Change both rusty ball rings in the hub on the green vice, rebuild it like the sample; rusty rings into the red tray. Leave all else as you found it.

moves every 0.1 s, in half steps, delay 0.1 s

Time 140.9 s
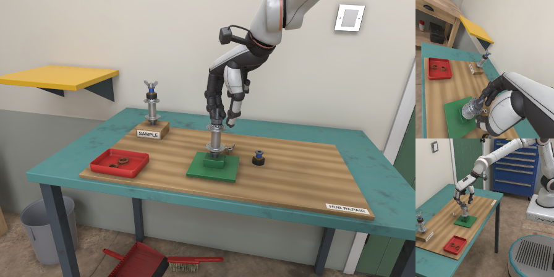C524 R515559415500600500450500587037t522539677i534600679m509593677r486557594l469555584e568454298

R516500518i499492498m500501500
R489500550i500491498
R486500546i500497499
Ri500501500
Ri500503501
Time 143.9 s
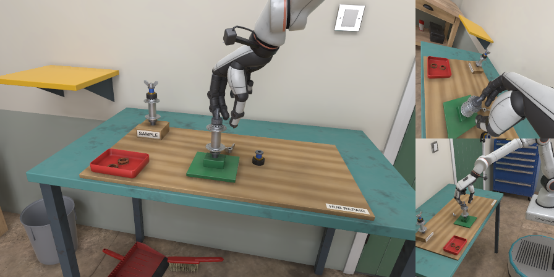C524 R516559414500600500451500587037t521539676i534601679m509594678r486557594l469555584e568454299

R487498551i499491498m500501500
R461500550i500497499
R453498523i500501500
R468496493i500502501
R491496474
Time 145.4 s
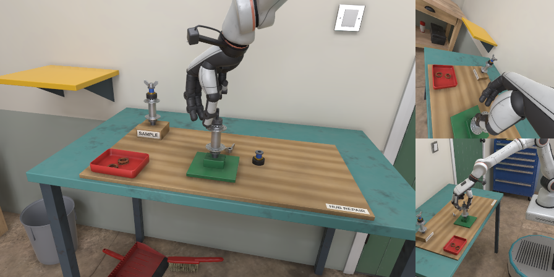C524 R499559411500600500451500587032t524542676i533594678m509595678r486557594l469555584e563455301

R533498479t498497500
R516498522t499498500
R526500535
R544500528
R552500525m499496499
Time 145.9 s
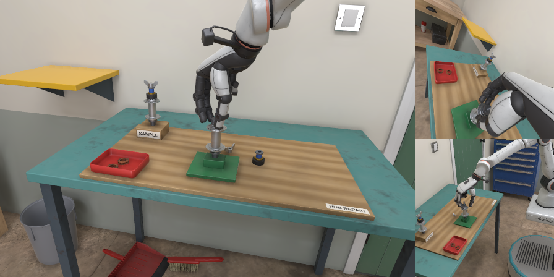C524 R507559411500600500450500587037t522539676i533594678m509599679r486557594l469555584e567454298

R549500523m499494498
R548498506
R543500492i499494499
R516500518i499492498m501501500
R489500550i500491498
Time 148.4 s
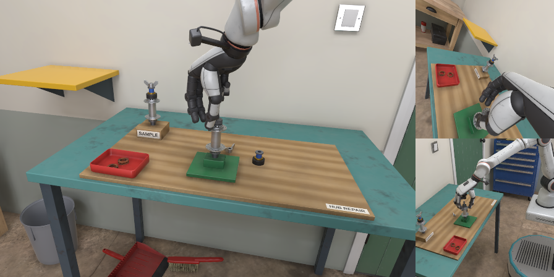C524 R502559406500600501451499587034t522540676i533594678m509595678r486557594l469555584e566453295

R518498523
R525500537m499500500
R543500532m499499500
R552498527
R551498524m499495499
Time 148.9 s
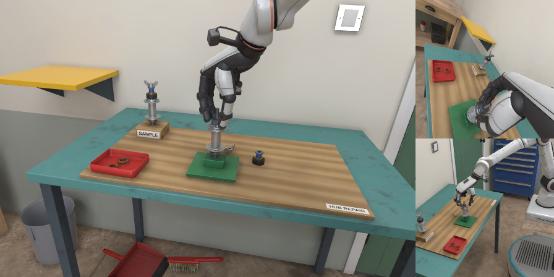C524 R509559413500600500450500587036t522539676i533595678m509598679r486557594l469555584e567454298

R548500506
R543502491i499495500m500499500
R517500516m500501500
R485498550i500492499
R461500550i500498499
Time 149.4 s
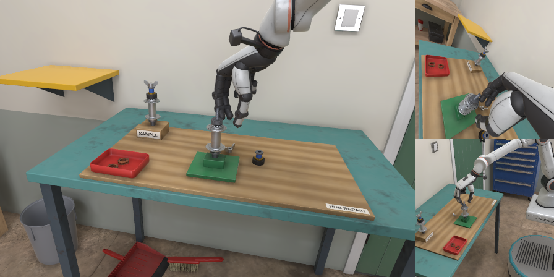C524 R515559419500600500451500587034t522539676i533593678m509594678r486557594l469555584e568455303

R455498524i500501500
R470496494
R492496473
R492498464
R482496466t504499501
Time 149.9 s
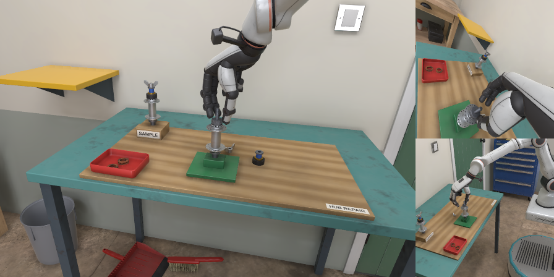C524 R509559420500600500451500587034t518539676i533594678m509595678r486557594l469555584e565457305

R471498476
R467498490t505502500
R467498505
R474498510t502504499
R480498487t500504499
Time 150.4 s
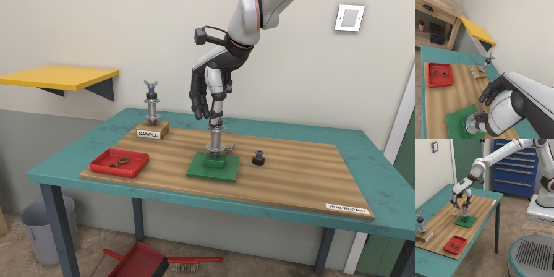C524 R500560417500600500451500587036t524537677i533594678m509595678r486557594l469555584e563457304

R487498455t499503500
R513494436t498500500
R535498439t498499500
R532498481
R518500523
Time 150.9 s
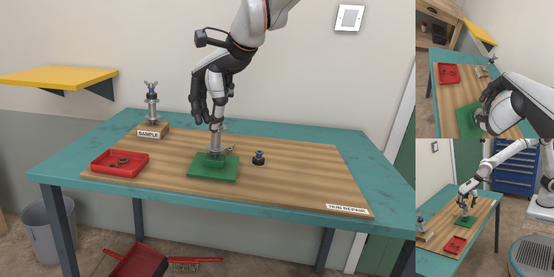C524 R503559406499600501451499587035t522539676i533594678m509595678r486557594l469555584e566453295

R525500537m500499500
R544500530
R552498527
R551498524m500495499
R550500506
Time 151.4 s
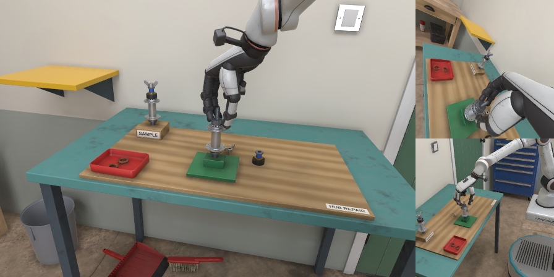C524 R511559414500600500450500587037t522539676i534598679m509595678r486557594l469555584e567454299

R545500491i499495499m500499500
R517500516m500501500
R487498549i500493498
R483500543i500498499
R495498515i500501500
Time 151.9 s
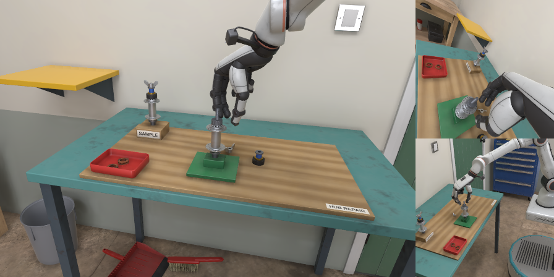C524 R515560421500600499451501587034t522539676i534592677m509595678r486557594l469555584e567456304

hold
hold
R476500505
R457498509
R468498493
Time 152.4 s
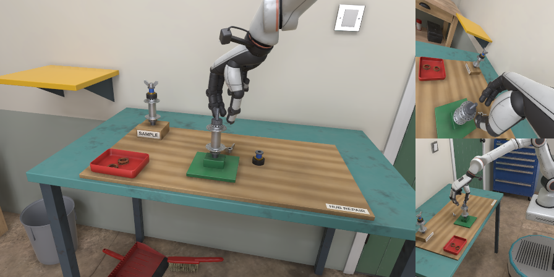C524 R510560423500600499451500587035t522539676i533594678m509595678r486557594l469555584e565457306

R492496473
R493498462
R482498466t504500501
R471498476
R467498490t505503500
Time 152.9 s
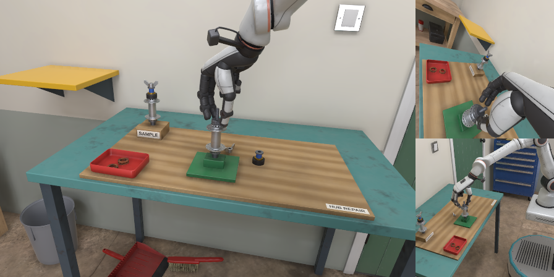C524 R507560416500600500451500587038t519535677i533594678m509595678r486557594l469555584e565456302

R467496505t504505499
R474498510
R480498487t500505499
R489498456t499502499
R513494436t498500500
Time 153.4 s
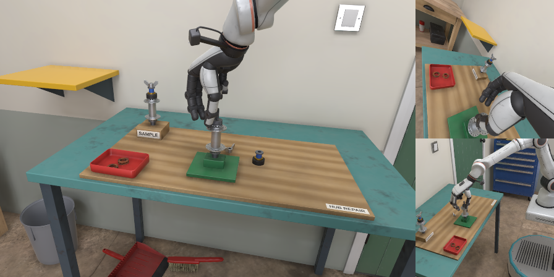C524 R499560415500600500451500587033t524540676i533594678m509595678r486557594l469555584e562457303

R536498437t498498500
R532500481
R518500523
R525500537
R544498530
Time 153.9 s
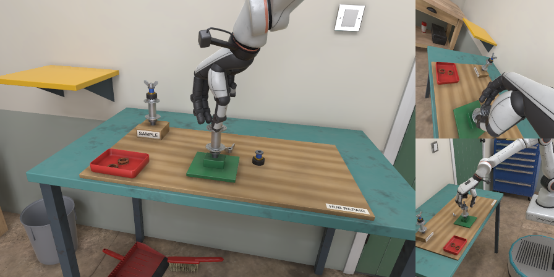C524 R505560410500600500450500587036t522538676i533594678m510597679r486557594l469555584e566454297

R552498527m499497499
R551500524m499494498
R548500506m499498499
R543500491i499495499
R517498516i499493499
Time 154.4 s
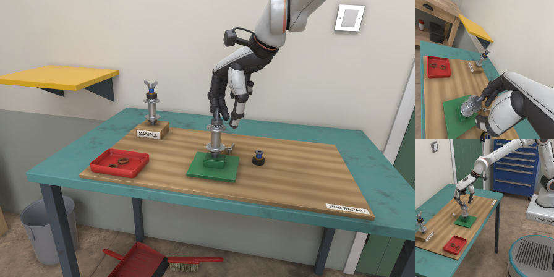C524 R516559414499600500451500587037t522539676i534600679m508594677r486557594l469555584e568454299

R485498550m501501501
R460500552
R455500524i500501500
R470496494
R490496472
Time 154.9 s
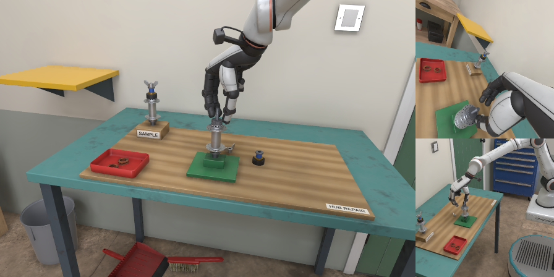C524 R509560422501600499451501587035t519538676i533594678m509595678r486557594l469555584e565457306

R492498464
R481498468
R470498478t504501501
R466496492t504503500
R467496505
